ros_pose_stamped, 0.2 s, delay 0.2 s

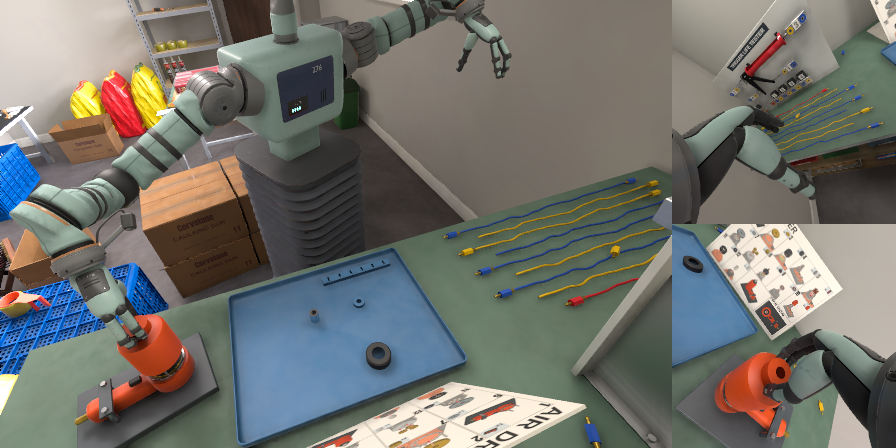R 379 -612 181, 0 2 -100, 99 -16 0, 32, tips 13 16 104, 20 61 105, 5 61 105. L 455 233 362, 0 0 -100, -100 0 0, 81, tips 13 10 103, 18 -89 104, 3 -90 105. Base. Camera 846 -544 609, -61 47 -64, 67 73 -10
right_pose: {position: {x: 0.3793, y: -0.6121, z: 0.1808}, orientation: {x: -0.760, y: -0.649, z: -0.006, w: 0.006}}
right_gripper: {position: 0.0325}
right_thumb: {thumb_x: 0.0126, thumb_y: 0.0161, thumb_z: 0.1044}
right_index: {index_x: 0.0201, index_y: 0.0609, index_z: 0.1052}
right_middle: {middle_x: 0.0047, middle_y: 0.0615, middle_z: 0.1051}
left_pose: {position: {x: 0.4551, y: 0.2328, z: 0.3624}, orientation: {x: -0.708, y: 0.707, z: 0.001, w: 0.000}}
left_gripper: {position: 0.0806}
left_thumb: {thumb_x: 0.0127, thumb_y: 0.0103, thumb_z: 0.1033}
left_index: {index_x: 0.0178, index_y: -0.0891, index_z: 0.1043}
left_middle: {middle_x: 0.0034, middle_y: -0.0895, middle_z: 0.1052}
base: {forward: 0.0000, left: 0.0000, turn_left: 0.000}

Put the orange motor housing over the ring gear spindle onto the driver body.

right_pose: {position: {x: 0.3793, y: -0.6124, z: 0.1730}, orientation: {x: -0.761, y: -0.649, z: -0.005, w: 0.005}}
right_gripper: {position: 0.0178}
right_thumb: {thumb_x: 0.0138, thumb_y: 0.0349, thumb_z: 0.1003}
right_index: {index_x: 0.0190, index_y: 0.0511, index_z: 0.1031}
right_middle: {middle_x: 0.0046, middle_y: 0.0519, middle_z: 0.1022}
left_pose: {position: {x: 0.4549, y: 0.2329, z: 0.3624}, orientation: {x: -0.708, y: 0.707, z: 0.001, w: 0.001}}
base: {forward: 0.0001, left: 0.0000, turn_left: 0.000}
